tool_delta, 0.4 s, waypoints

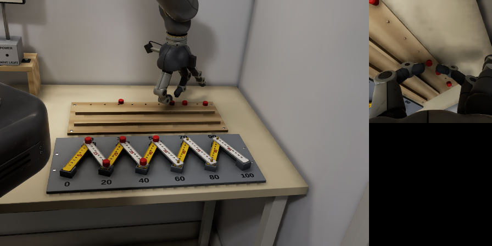R 14 499 999, 3 100 5, 53 -6 84, 24, tips 0 -25 158, 30 124 157, 0 23 160, -30 124 157. Camera 520, 5 50 86, 100 -10 0

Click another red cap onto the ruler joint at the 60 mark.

R500499512501499499499t500500500i500500500m500500500r500500500
